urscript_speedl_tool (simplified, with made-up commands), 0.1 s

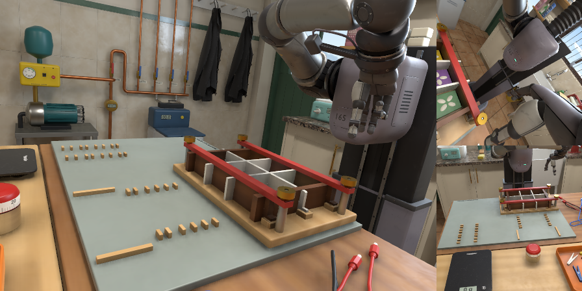R 252 72 491, 0 100 0, 64 0 77, 80, tips 12 -7 104, 21 85 106, 5 87 106, -8 34 53. Base. Camera 261, 3 25 97, 99 -12 0

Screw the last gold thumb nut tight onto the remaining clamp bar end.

speedl(in_tool([-0.008, -0.002, -0.105, 0.00, 0.00, 0.00]), a=5)
rq_move(0)
set_thumb([0.000, 0.000, 0.000])
set_index([0.000, 0.000, 0.000])
set_middle([0.000, 0.000, 0.000])
set_ring([0.000, 0.000, 0.000])
set_base([0.000, 0.000, 0.00])
